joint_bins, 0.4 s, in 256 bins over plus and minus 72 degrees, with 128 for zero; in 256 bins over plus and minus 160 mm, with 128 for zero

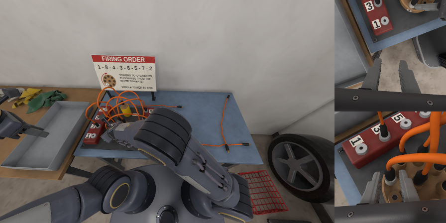R joints -74 62 -14 91 -81 1 87, 330 353 120, 36 62 -70, 87 -50 1, 28. L joints -20 -28 -46 95 -29 88 -57, 217 500 312, 18 -9 -98, -43 -90 0, 28. Torso joints 496. Base. Head 3 53. Camera 45 7 702, 60 3 -80, 5 -100 0

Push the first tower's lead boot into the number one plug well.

137 107 145 143 135 142 112 66 128 128 128 128 128 128 128 65 128 128 128 128 128 128
